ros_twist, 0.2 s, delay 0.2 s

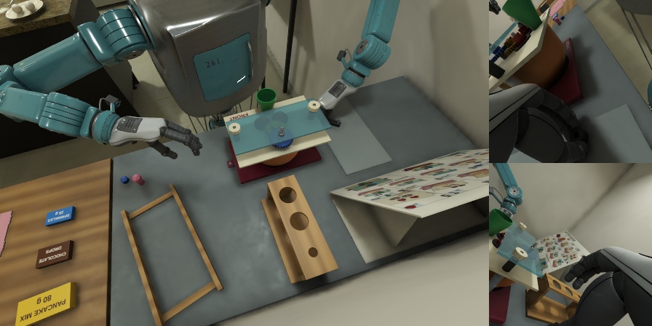R 425 -252 201, 33 38 -87, 56 66 50, 63, tips 15 7 124, 24 86 126, 6 86 125. L 428 198 19, 0 0 -100, -8 100 0, 12, tips 16 -33 124, 23 -63 124, 6 -57 126. Base. Camera 741 -244 603, -46 20 -87, 52 85 -8

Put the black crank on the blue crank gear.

right_twist: {linear: {x: 0.000, y: 0.000, z: 0.000}, angular: {x: 0.00, y: 0.00, z: 0.00}}
right_gripper: {position: 0.064}
right_thumb: {thumb_x: 0.000, thumb_y: 0.000, thumb_z: 0.000}
right_index: {index_x: 0.000, index_y: 0.000, index_z: 0.000}
right_middle: {middle_x: 0.000, middle_y: 0.000, middle_z: 0.000}
left_twist: {linear: {x: 0.000, y: -0.009, z: 0.170}, angular: {x: 0.00, y: 0.00, z: 0.22}}
left_gripper: {position: 0.000}
left_thumb: {thumb_x: -0.006, thumb_y: 0.020, thumb_z: 0.007}
left_index: {index_x: 0.002, index_y: -0.008, index_z: 0.004}
left_middle: {middle_x: 0.000, middle_y: 0.000, middle_z: 0.000}
cmd_vel: {linear: {x: 0.000, y: 0.000}, angular: {z: 0.00}}
